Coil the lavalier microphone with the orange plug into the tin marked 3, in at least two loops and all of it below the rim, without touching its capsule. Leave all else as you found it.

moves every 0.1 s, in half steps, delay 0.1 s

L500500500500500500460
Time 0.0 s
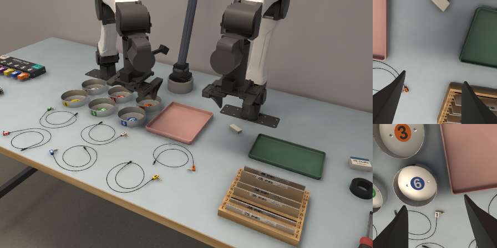C534 R480620462502600499590498457075 L539615436499600500590501456075

R486500492500504500500 L493504490500496500500
R464502479500512500500 L477510475500490500500
R432502464500522500500 L454520450500480500500
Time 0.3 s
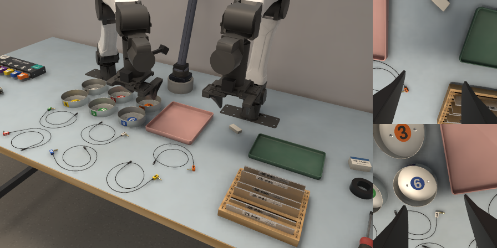C534 R479620462502600499590498456075 L539615436499600500590501456075

R400504450500532500500 L430534420497468500500
R373504444500540500500 L412554401497458500500
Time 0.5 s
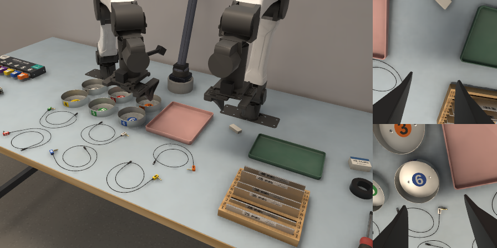C534 R474620459501600498587498451075 L536616433500600502591501459037

R359504444500546500500 L404574389494450500500
R349500451501548499500 L407588392493446502500
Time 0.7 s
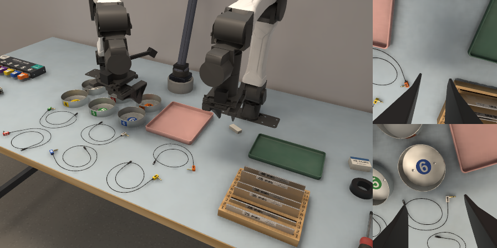C534 R463620455501600498581498442075 L530620426501600503594500467035

R344500460501548499500 L415594403493444502500
R348498472501546499500 L431588422493450502500
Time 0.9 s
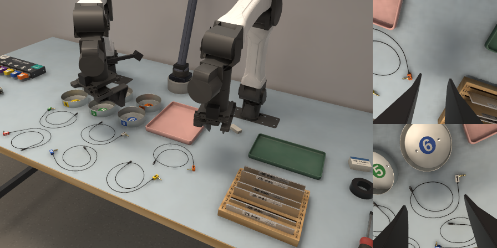C534 R451620450501600497573497432075 L523627419501600503598500478035

R357496486504544499500 L450574440493456502500
R380496497504538499500 L467554459493468502500
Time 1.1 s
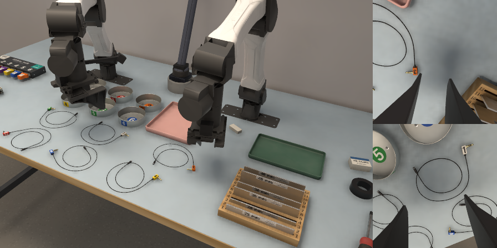C534 R439620447500600496564497423075 L519633414501600503599500489035

R407498507506532497500 L480532475493478502500
R439498516 L488516483
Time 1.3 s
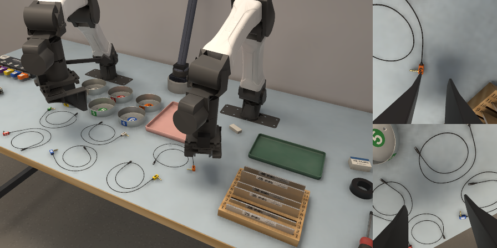C534 R428620445499600494556496417075 L517637411500600502600500496035

hold
R492500517507506496500
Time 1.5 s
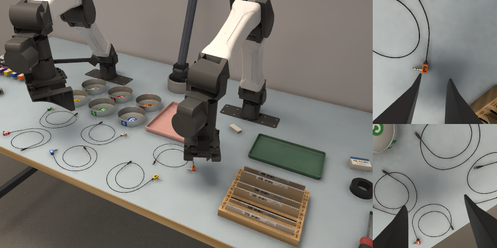C534 R423620445499600494552496414075 L516638410500600501600500499035

hold
hold
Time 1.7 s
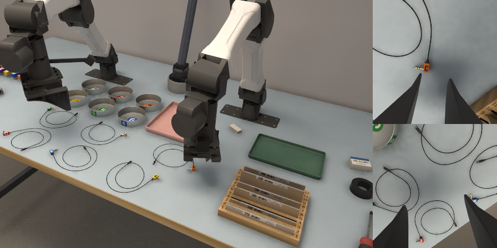C534 R422620446499600494551496414075 L516638410499600500600501500035

L499504499499498499488
L494512506501496499500
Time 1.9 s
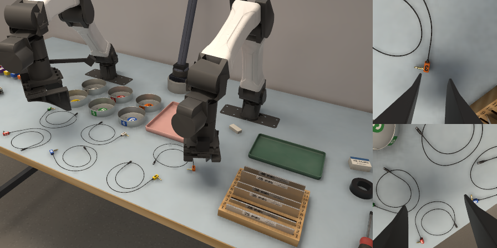C534 R422620446499600495551496414075 L516638410499600500600501500034

L489520511506494500500
L483528517508494500500
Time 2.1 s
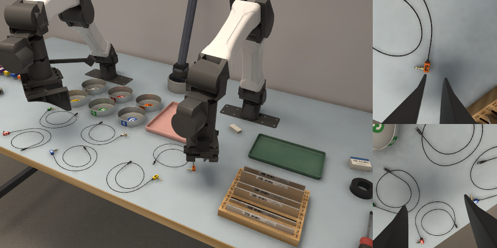C534 R422620446499600495551496414075 L515639410500600501600500500023

L478532517510492501500
L478536514
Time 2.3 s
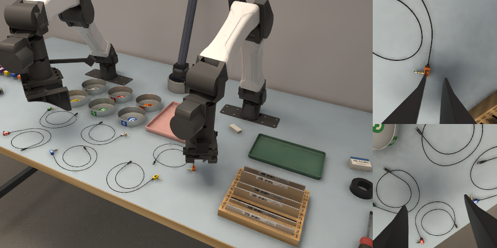C534 R422620446499600495551496414075 L515641412500600503600500501023

L483538509
L489532503
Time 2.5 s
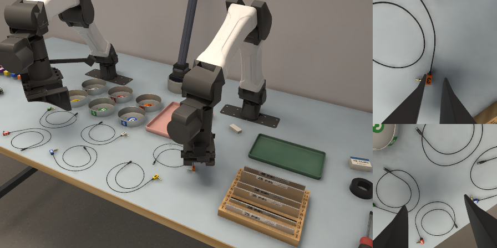C534 R422620446499600495551496414075 L513643413500600505600499502023

L491524497
hold
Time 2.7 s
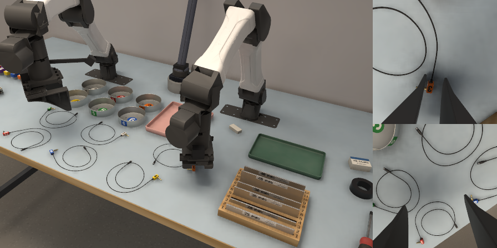C534 R422620446499600495551496414075 L513645414501600506600499502023

hold
hold
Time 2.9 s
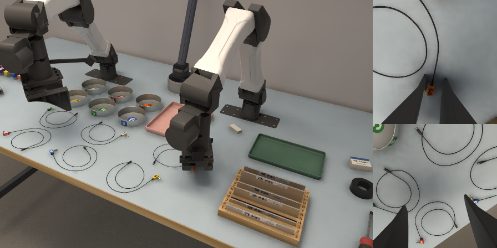C534 R422620446499600495551496414075 L513646413500600506600500503023

L494506497500498503477
hold
hold
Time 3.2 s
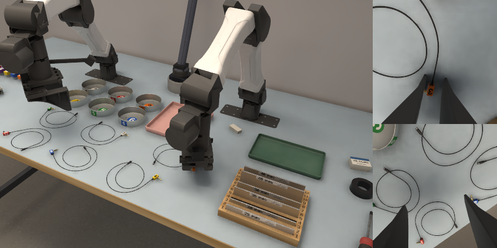C534 R422620446499600495551496414075 L512646413499600506600501503007

hold
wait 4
L528490505
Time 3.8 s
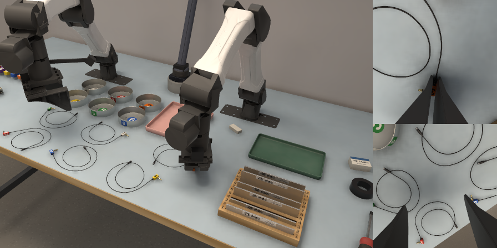C534 R422620446499600495551496414075 L512646413499600506600501503007

L557472511
L594446519
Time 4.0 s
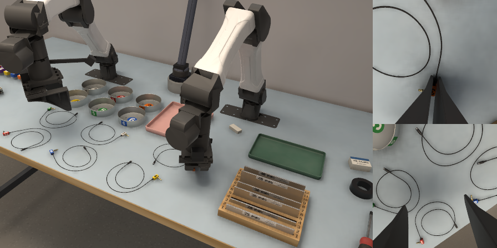C534 R422620446499600495551496414075 L515645413498600506600501505007

L616424521499504499500
L629412525494508500500
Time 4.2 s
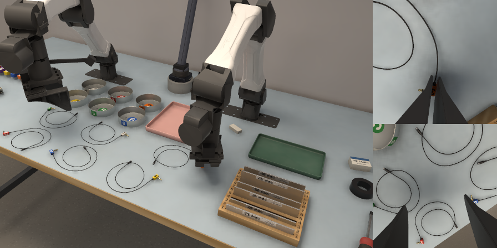C534 R422620446499600495551496414075 L522640414497600504600502507007

L633408529489516500500
L621404525483538500500
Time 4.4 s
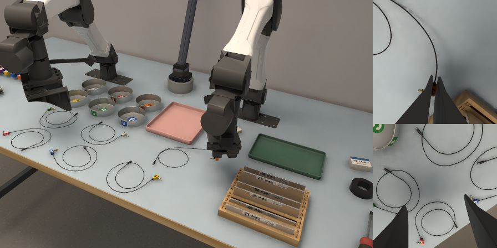C534 R422620446499600495551496414075 L532633414497600500600503507007

L595404523477562500500
L555420515479576499500
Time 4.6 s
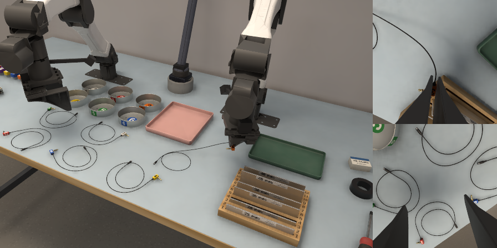C534 R422620446499600495551496414075 L539626416496600494600504499007

L521442510483578497500
L503466506490562496500
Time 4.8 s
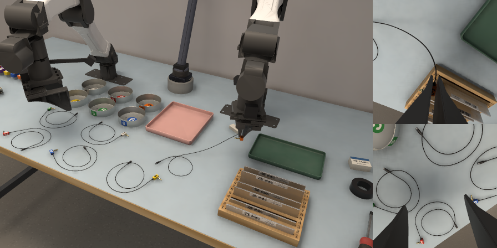C534 R422620446499600495551496414075 L542620416494599489598504481007

hold
hold
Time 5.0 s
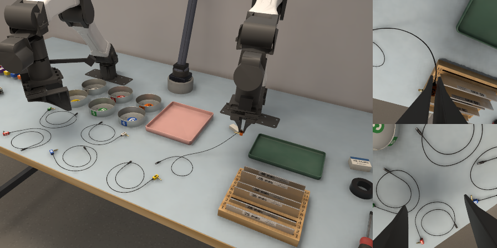C534 R422620446499600495551496414075 L541619417494599488595502468007

hold
L482490499497530497500
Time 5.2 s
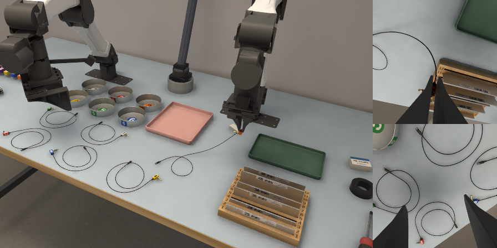C534 R422620446499600495551496414075 L541619417494599488594502465007

L455484495493552499500
L421480490491580497500
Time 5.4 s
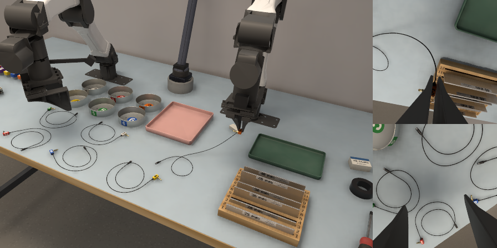C534 R422620446499600495551496414075 L539618417493599487591501458007

L397484486490600496500
L380490483490612496500
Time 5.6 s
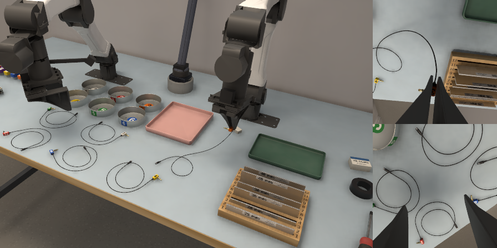C534 R422620446499600495551496414075 L531616415490599486580500440007

L370494482491618494500
L363500481490620493500
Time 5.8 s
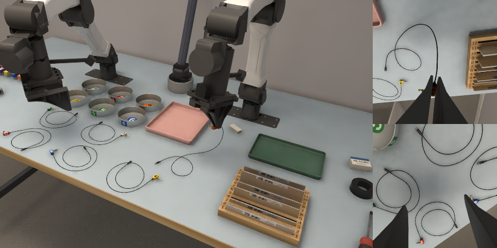C534 R422620446499600495551496414075 L521616414487598487560497420007

L360504481491622492500
L361510482491624489500
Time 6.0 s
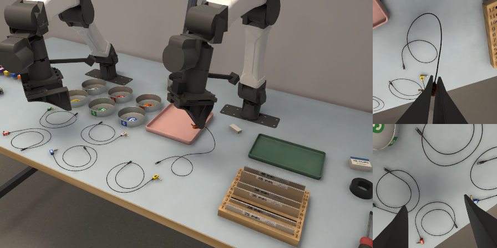C534 R422620446499600495551496414075 L510616413485598488535494406007

L365514483491626489500
L375518487487626490500
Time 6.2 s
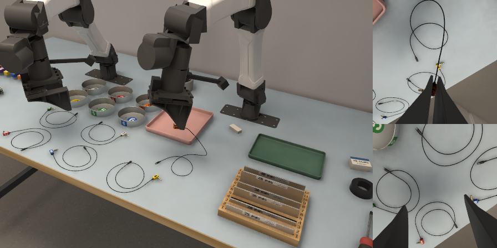C534 R422620446499600495551496414075 L498616411484598490507491401007

L385520492484628493500
L397522497483628492500
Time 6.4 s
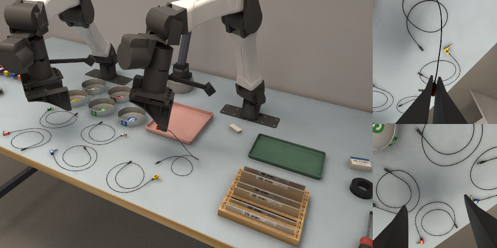C534 R422620446499600495551496414075 L489618411483598492478488403007

L405526497483630492500
L421532501484630490500
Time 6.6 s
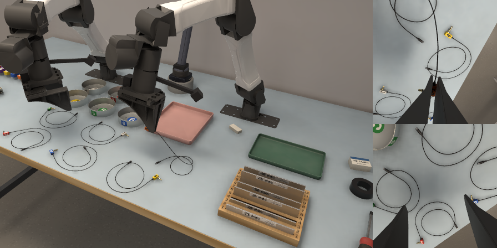C534 R422620446499600495551496414075 L483620412483598493451486414007

L439536508490632487500
L461540517496632482500
